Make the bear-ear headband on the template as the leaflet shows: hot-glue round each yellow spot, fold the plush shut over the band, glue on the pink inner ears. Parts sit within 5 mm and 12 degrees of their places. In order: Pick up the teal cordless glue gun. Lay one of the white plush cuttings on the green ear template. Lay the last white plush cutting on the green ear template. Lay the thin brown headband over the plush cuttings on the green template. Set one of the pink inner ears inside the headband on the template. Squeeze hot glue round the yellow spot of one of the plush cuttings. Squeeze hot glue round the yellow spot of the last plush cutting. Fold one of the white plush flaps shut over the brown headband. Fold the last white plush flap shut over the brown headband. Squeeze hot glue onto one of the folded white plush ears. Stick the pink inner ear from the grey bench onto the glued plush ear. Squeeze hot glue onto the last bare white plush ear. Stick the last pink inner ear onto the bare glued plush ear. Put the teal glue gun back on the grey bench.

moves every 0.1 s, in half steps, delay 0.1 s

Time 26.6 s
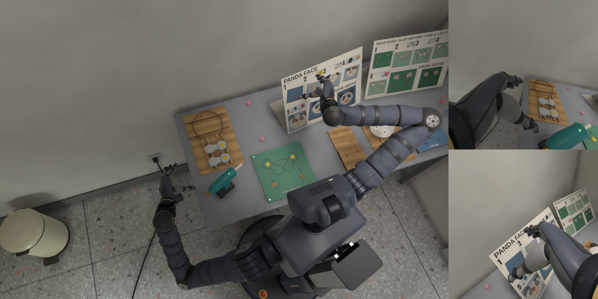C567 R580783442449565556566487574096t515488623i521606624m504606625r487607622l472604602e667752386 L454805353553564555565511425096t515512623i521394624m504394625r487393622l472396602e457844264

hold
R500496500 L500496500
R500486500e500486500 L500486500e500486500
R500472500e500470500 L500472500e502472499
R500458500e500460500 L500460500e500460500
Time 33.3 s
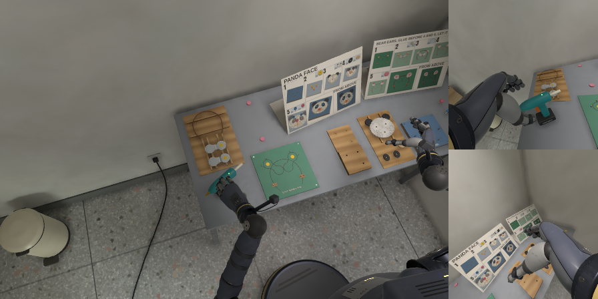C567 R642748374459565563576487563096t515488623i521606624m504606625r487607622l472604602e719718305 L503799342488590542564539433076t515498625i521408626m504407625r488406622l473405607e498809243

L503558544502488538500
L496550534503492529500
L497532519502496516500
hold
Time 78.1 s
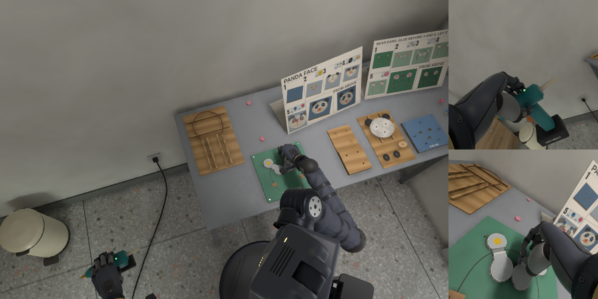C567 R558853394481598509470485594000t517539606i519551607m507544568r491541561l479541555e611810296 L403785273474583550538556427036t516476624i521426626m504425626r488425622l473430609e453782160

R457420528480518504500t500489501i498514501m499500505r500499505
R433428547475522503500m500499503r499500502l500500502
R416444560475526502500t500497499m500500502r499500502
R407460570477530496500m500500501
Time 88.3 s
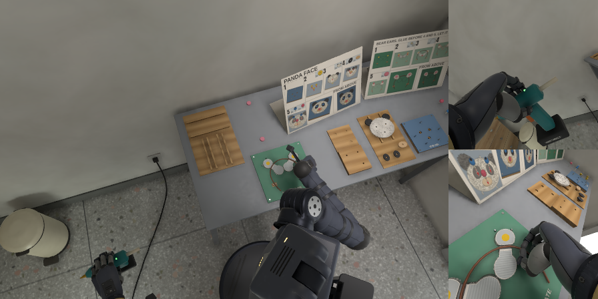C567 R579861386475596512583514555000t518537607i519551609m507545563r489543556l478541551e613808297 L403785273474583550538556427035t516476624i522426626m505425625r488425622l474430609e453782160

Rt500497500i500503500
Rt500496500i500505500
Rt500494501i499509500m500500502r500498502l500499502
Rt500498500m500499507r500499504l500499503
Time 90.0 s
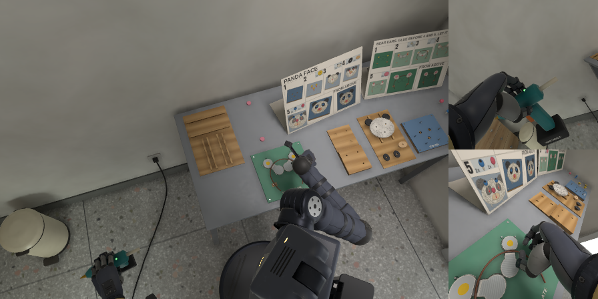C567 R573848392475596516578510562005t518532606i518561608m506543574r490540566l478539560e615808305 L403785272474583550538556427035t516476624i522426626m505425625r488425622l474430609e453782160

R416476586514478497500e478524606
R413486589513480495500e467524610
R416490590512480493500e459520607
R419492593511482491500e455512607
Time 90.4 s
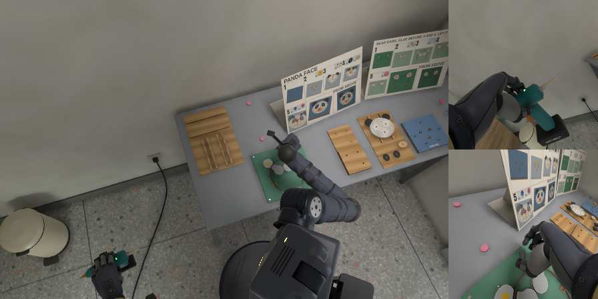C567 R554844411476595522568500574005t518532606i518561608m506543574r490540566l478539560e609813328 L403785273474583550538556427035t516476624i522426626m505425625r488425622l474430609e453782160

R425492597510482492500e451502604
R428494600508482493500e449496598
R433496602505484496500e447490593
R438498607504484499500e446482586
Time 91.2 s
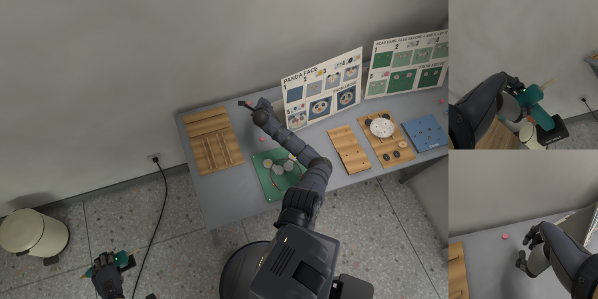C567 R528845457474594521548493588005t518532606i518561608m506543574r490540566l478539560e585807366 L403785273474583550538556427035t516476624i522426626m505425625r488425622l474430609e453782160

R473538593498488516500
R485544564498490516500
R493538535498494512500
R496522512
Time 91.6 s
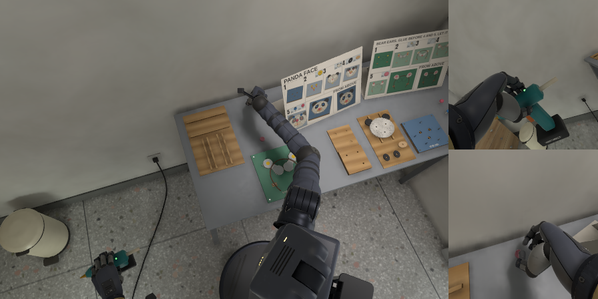C567 R523852472464592517542500591005t518532606i518561608m506543574r490540566l478539560e575804373 L403785273474583550538556427035t516476624i522426626m505425625r488425622l474430609e453782160

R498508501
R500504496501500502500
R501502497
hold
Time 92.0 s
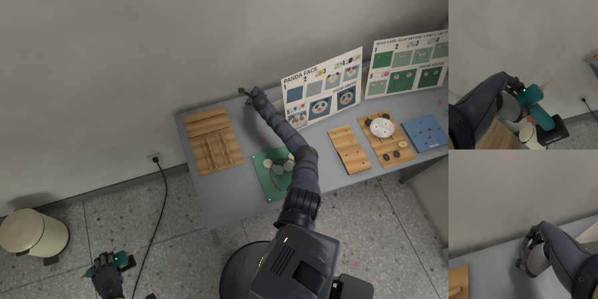C567 R523853472463591517541500591005t518532606i518561608m506543574r490540566l478539560e575805373 L403785273474583550538556427035t516476624i522426626m505425625r488425622l474430609e453782160

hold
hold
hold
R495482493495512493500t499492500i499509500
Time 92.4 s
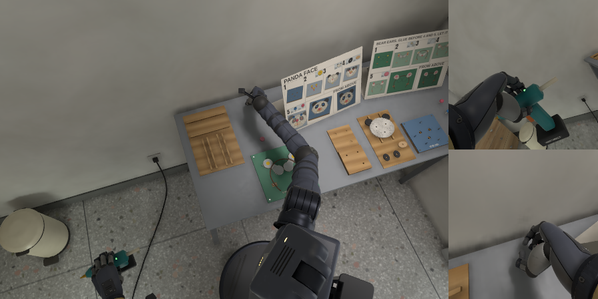C567 R523854472463591517541500591005t518532606i518561608m506543574r490540566l478539560e575805373 L403785273474583550538556427035t516476624i522426626m505425625r488425622l474430609e453782160

R490470487492524486500t499487500i498516500
R491486489491528484500t498487501i498514500
R494514491491524484500t498491501
R498518494494516490500t498496500
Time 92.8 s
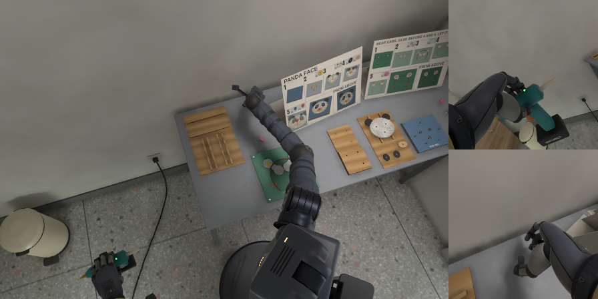C567 R522852470476595517557500582026t516519607i516576608m506543574r490540566l478539560e568805375 L403785272474583550538556427035t516476624i522426626m505425625r488425622l474430609e453782160

R499508498
Rt501500499
hold
hold
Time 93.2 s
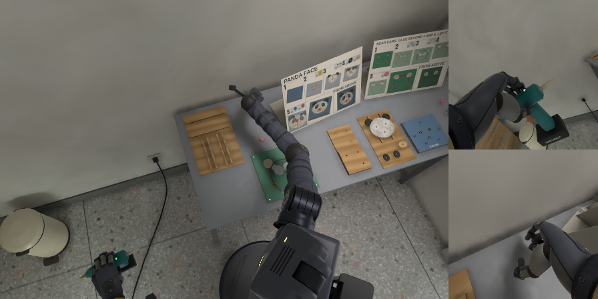C567 R522853469478596517559500581028t516517607i516577608m506543574r490540566l478539560e566805375 L403785273474583550538556427035t516476624i522426626m505425625r488425622l474430609e453782160

hold
R514504507
R529508514
R540512518
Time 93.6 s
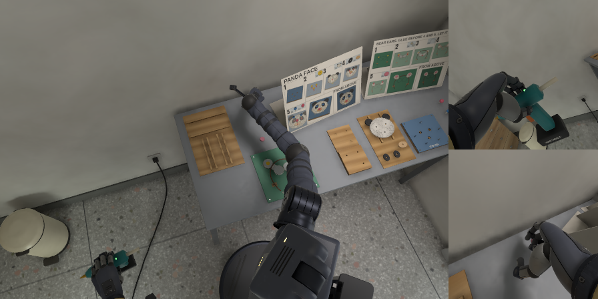C567 R524854471478596516559500581028t516517606i516577608m506543574r490540566l478539560e567804376 L403785273474583550538556427035t516476624i522426626m505425625r488425622l474430609e453782160

R540512518
R535512516
R527510513
R516504507
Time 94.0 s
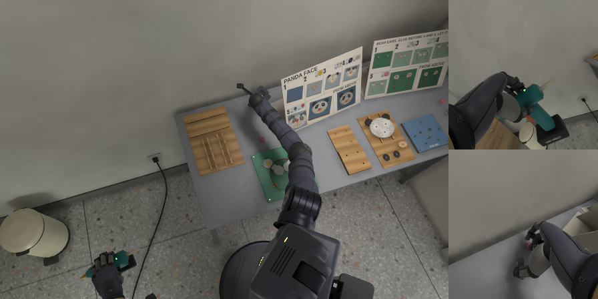C567 R532857474478596516559500581028t516518606i516577608m506543574r490540566l478539560e569803376 L403785273474583550538556427035t516476624i522426626m505425625r488425622l474430609e453782160

R507500501
hold
hold
hold
R487486494501504502500
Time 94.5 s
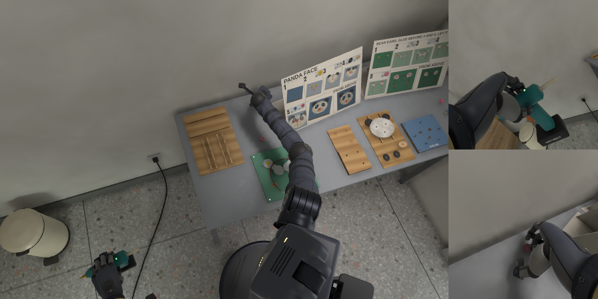C567 R532857475478596517559500581028t516518606i516577608m506543574r490540566l478539560e569803376 L403785273474583550538556427035t516476624i522426626m505425625r488425622l474430609e453782160

R472472490503510503500
R455464486505516507500
R447466480507522508500e474508500
R459486484508522510500
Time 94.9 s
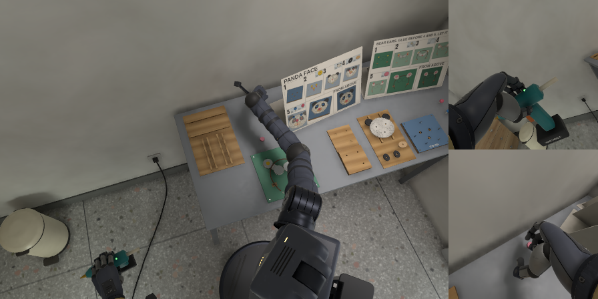C567 R524850472476594523568500574028t516518606i516577608m506543574r490540566l478539560e565805376 L403785273474583550538556427035t516476624i522426626m505425625r488425622l474430609e453782160

R479510491507520508500
R492516497504512505500
R497508499501504502500
hold
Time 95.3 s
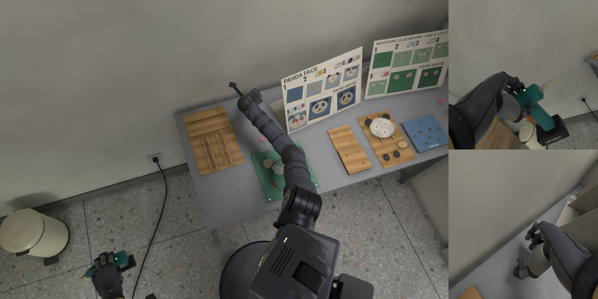C567 R521852471475593528574500567028t516517606i516577608m506543574r490540566l478539560e562807375 L403785273474583550538556427035t516476624i522426626m505425625r488425622l474430609e453782160

hold
hold
R517504506
R535510512500502500500
R547514515
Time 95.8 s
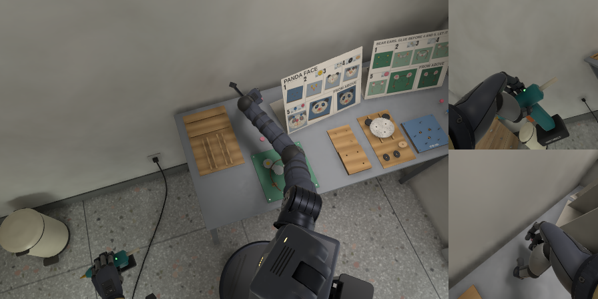C567 R523852472475593528575500567028t516517606i516577608m506543574r490540566l478539560e564806375 L403785273474583550538556427035t516476624i522426626m505425625r488425622l474430609e453782160

R548514517
R549516515
R546516514
R542514513
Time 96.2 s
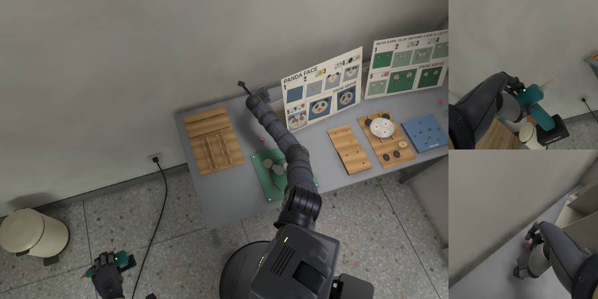C567 R533856475475593528575500566028t516517606i516577608m506543574r490540566l478539560e568806375 L403785273474583550538556427035t516476624i522426626m505425625r488425622l474430609e453782160

R535510512
R520506507
hold
R500498500
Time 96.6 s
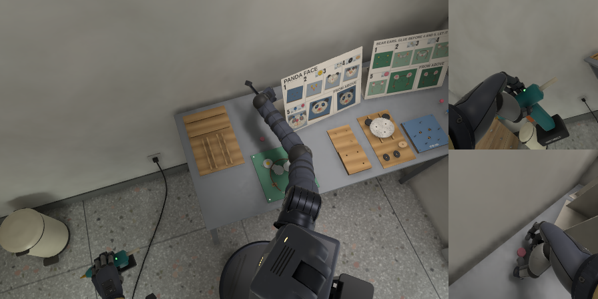C567 R539858477475593528575500566028t516517606i516577608m506543574r490540566l478539560e569805375 L403785273474583550538556427035t516476624i522426626m505425625r488425622l474430609e453782160

hold
hold
R500514500t500502500i500498500
R500530500t500503500i500497499
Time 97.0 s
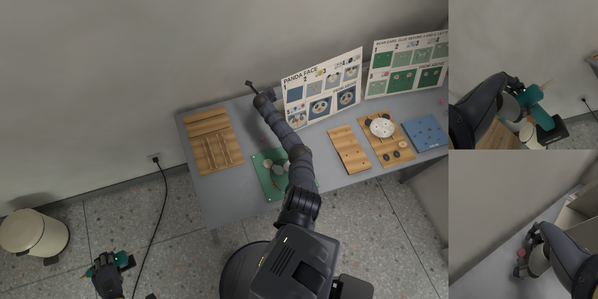C567 R539858477475593528575500566027t516518606i516576608m506543574r490540566l478539560e569805375 L403785273474583550538556427035t516476624i522426626m505425625r488425622l474430609e453782160

R500532500t500501500i500498500
R500524500t500503499i500497499
R500512500t500499500i500500501
Rt500499500i500501500
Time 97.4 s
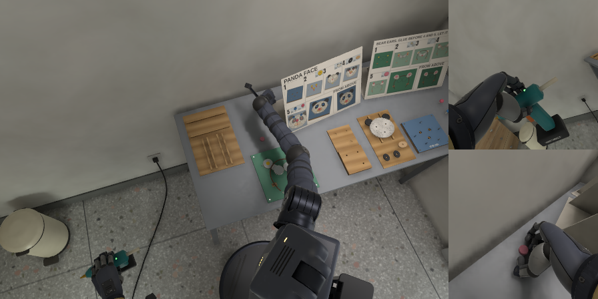C567 R539864477475593528575500566023t516520606i517573607m506543574r490540566l478539560e566806374 L403785273474583550538556427035t516476624i522426626m505425625r488425622l474430609e453782160

hold
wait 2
R502504499
R502506499
R500506500
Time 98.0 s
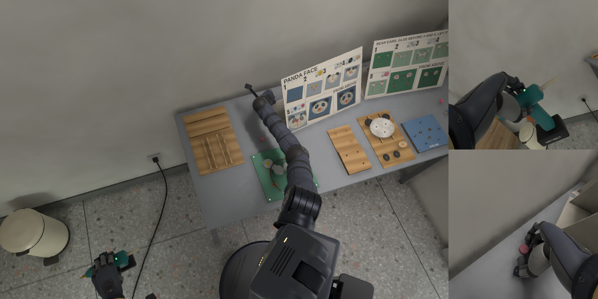C567 R539864477475593528575500566025t517519606i516575607m506543574r490540566l478539560e566806374 L403785272474583550538556427035t516476624i522426626m505425625r488425622l474430609e453782160

hold
hold
R502504499t500504500i500496500
R502500499
Ri500495500
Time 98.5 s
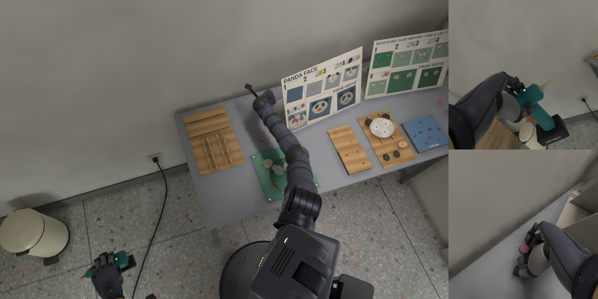C567 R539864477475593528575500566021t517521606i517572607m506543574r490540566l478539560e566806374 L403785273474583550538556427035t516476624i522426626m505425625r488425622l474430609e453782160

Rt500502500i500496500
Ri500496500
Rt500503500i500496500
Rt500503500i500495500
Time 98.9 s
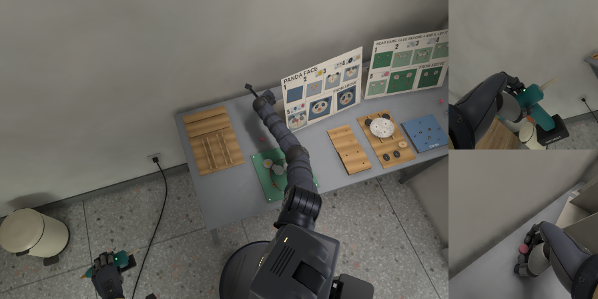C567 R539864477475593528575500566017t517524606i517567607m506543574r490540566l478539560e566806374 L403785273474583550538556427035t516476624i522426626m505425625r488425622l474430609e453782160

R500498500t500504500
R500484500t501504500i501495500
R497468499i501495500
R485456495t501503500i501495500
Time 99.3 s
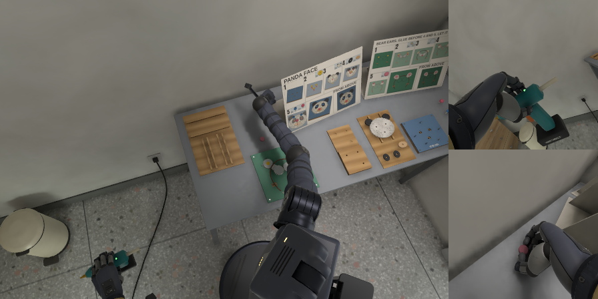C567 R539861477475593528575500566009t518528606i518562608m506543574r490540566l478539560e567806374 L403785273474583550538556427035t516476624i522426626m505425625r488425622l474430609e453782160

R470454489t500503500i500495500e506492504
R449464482t500504500i500495500
R438478475i500495500
R440480459t500504500i501495500
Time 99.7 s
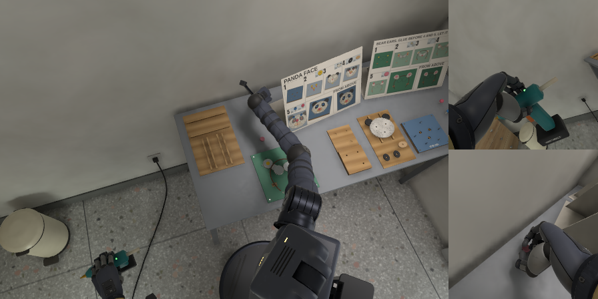C567 R529853473475593528575500566002t518532606i519556608m506543574r490540566l478539560e566806375 L403785273474583550538556427035t516476624i522426626m505425625r488425622l474430609e453782160

R457476442t500504500i501495500
R487470425t500504500
R515468414t500503500
R530466408t500503500e573516457
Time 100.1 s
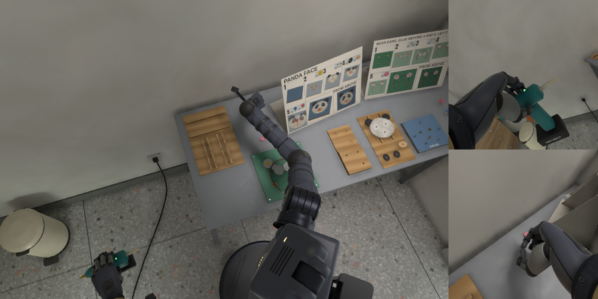C567 R525847459475593529575500566000t518537606i520551608m506543574r490540566l478539560e573811368 L403785273474583550538556427035t516476624i522426626m505425625r488425622l474430609e453782160

R534468407t500504500e571512456
R534466407t500504500
R533466405496496500500t500505500
R541466408485486500500t500501499i500497499
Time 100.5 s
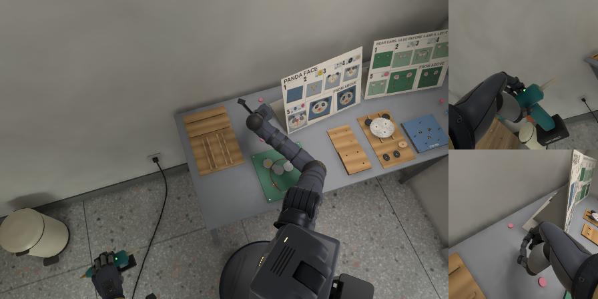C567 R531840438475593528574500567000t518540607i519552608m506543574r490540566l478539560e586813358 L403785273474583550538556427035t516476624i522426626m505425625r488425622l474430609e453782160

R551472417474476500500t500502498i500496498m500500498r500501498l501500498
R558486436467460503500m500500497r500500497e571478463
R560500452465448505500m500500497l501500497
R557508455474438506500m500500497r500500497
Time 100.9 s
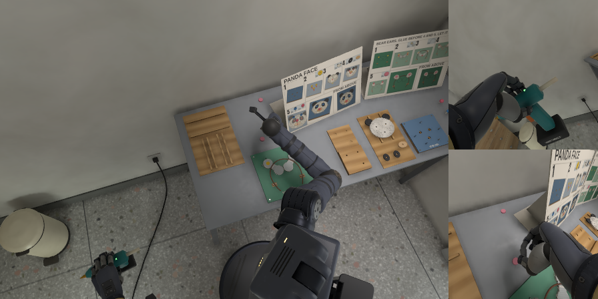C567 R542837423470595500554517582000t517540606i519551608m506543571r490540563l479539557e601810349 L403785273474583550538556427035t516476624i522426626m505425625r488425622l474430609e453782160

R551512451486434508500l500500498
R547514445494434507500m500500498r500501498l500501498
R540514439499436507500
R533514433501438508500
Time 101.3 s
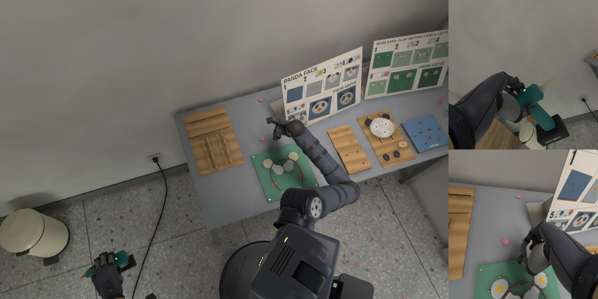C567 R552840410471593479509525596000t517540606i519551608m506543569r490541561l479540555e614805335 L403785273474583550538556427035t516476624i522426626m505425625r488425622l474430609e453782160

R532514429504440509500e534486424
R530512430506442509500i501498499e518500422
R525510429506444509500t501502499e502510426
R522510426506448509500t500502499e498510430
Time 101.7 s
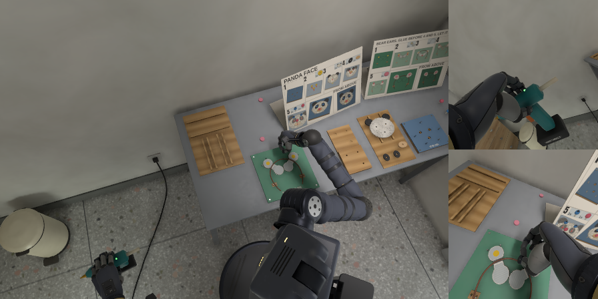C567 R558842395476592470466521592000t517540606i520551608m506543569r490541561l479540555e618804318 L403785273474583550538556427035t516476624i522426626m505425625r488425622l474430609e453782160

R523510424506448509500e504498436
R524510421506448509500
R524510421506448510500
R524516419505446513500i500499499
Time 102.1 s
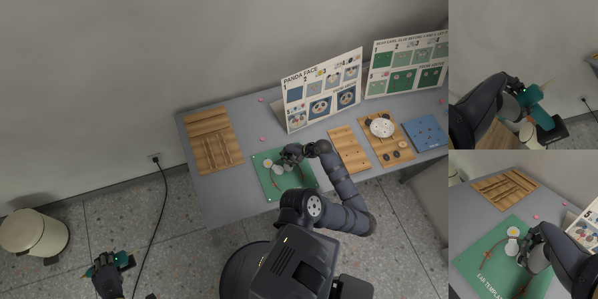C567 R563844378482593467433513573000t517540606i520551608m506543569r490541561l479540555e620802305 L403785273474583550538556427035t516476624i522426626m505425625r488425622l474430609e453782160

R522520420506446515500
R518532432506448515500
R514546449507452512500t500501499
R510558470506468509500
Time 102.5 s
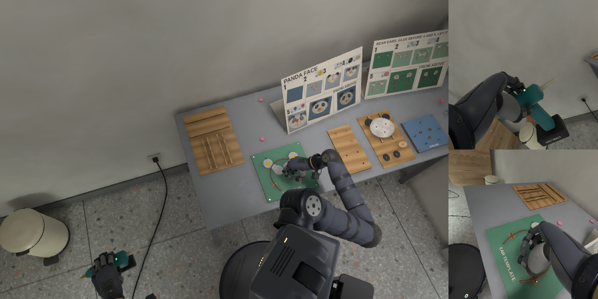C567 R567851363485593466410502544000t517540606i520551608m506543569r490541561l479540555e620800297 L403785272474583550538556427035t516476624i522426626m505425625r488425622l474430609e453782160

R504560490501486504500
R501546497500496500500i500498499
R500528500
R500514500
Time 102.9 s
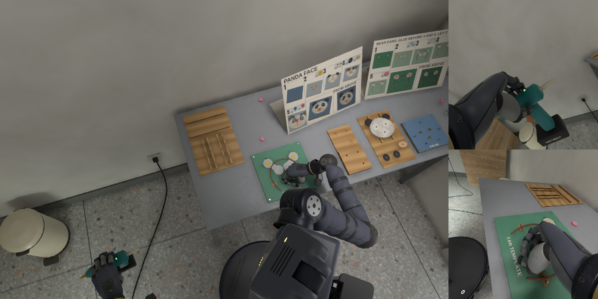C567 R567861362486593465407500538000t517539606i520551608m506543569r490541561l479540555e618803298 L403785273474583550538556427035t516476624i522426626m505425625r488425622l474430609e453782160

hold
hold
Rt501502499
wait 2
R500472500t500500499i500501499
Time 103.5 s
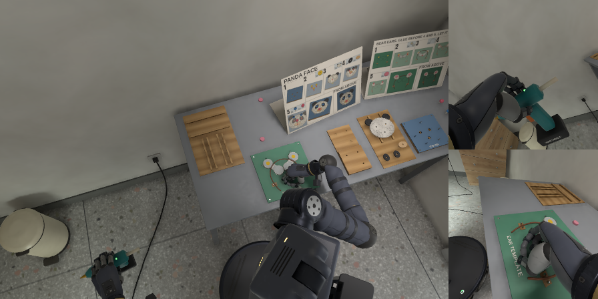C567 R567861362486593465408500538000t518539606i520551608m506543569r490541561l479540555e618803298 L403785273474583550538556427035t516476624i522426626m505425625r488425622l474430609e453782160

R497446503499504498500t499491503i499511501m500500502r500500502l500500502
R487436516496514491500t498482501i497522500m500501504r500499504l501498503
R476438531491524484500t499479501i497523500m500500505r500499505l500498503
R462450550489528478500t498488498m500500504r500500502l500499503e509498561
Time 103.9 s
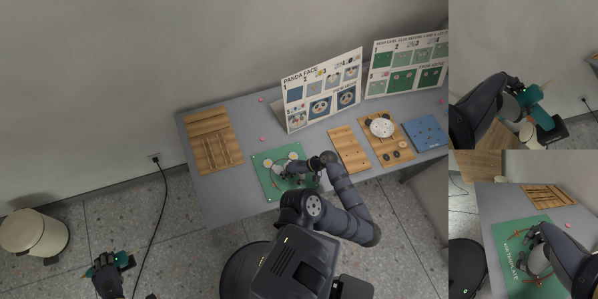C567 R565849365489593464412507547019t516524608i517570608m506544572r490540564l479539558e621800301 L403785272474583550538556427035t516476624i522426626m505425625r488425622l474430609e453782160

R451462565491532478500t500494499r500500502e496514581
R442470580493534477500e474538597
R438474592495536478500e463538612
R433478602500536478500e460524624
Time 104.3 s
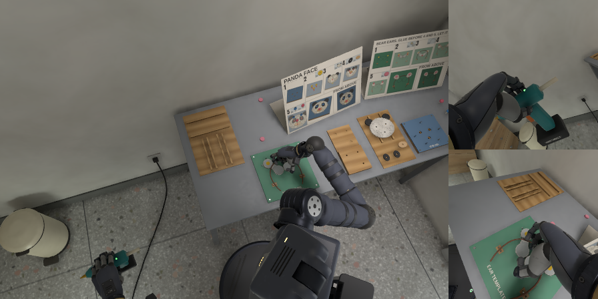C567 R553842382495592461428524565027t516518607i516577608m506543574r490540566l478539559e617805321 L403785273474583550538556427035t516476624i522426626m505425625r488425622l474430609e453782160

R434484609503536480500
R437490612507536480500
R442496614510536483500
R448500616514538486500
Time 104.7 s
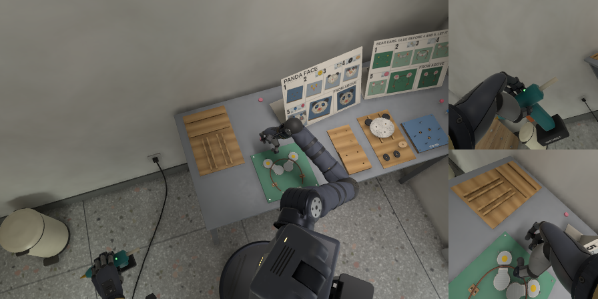C567 R540840406499594465452530582027t516518607i516577608m506543574r490540566l478539560e607806347 L403785273474583550538556427035t516476624i522426626m505425625r488425622l474430609e453782160

R453502618515538490500
R460506620517538493500 Lt503460483i498525492m500510497l501501499
R470512622519540494500
R480516622522542495500
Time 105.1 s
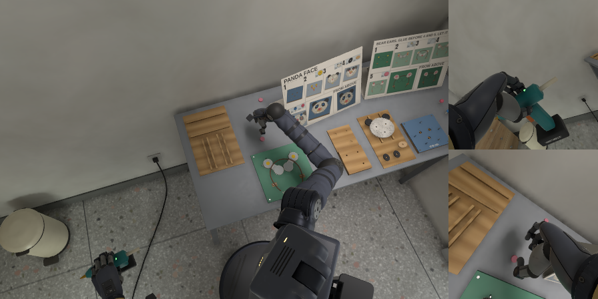C567 R531841432496597476480523595027t516518607i516577608m506543574r490540566l478539560e594803364 L403785273474583550538556427035t516476624i520426626m504425625r488425622l474431608e453782160

R489518623520544496500
R502522622521548498500 Lm500511497r501506499l498500501
R516528621522552502500
R530538613520556503500
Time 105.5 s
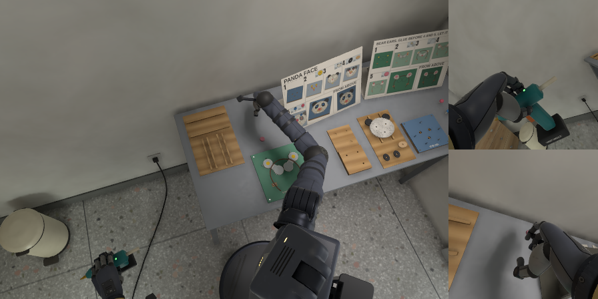C567 R531845459492599492515509599028t516518607i516577608m506543574r490540566l478539560e580801374 L403785273474583550538556427035t516476624i519426626m504425625r488426622l473431609e453782160

R539546601517560504500 Ll500498500
R535550572515554505500
R525550542512540504500
R515538516508522503500 Lt501460483m501510497l500501500
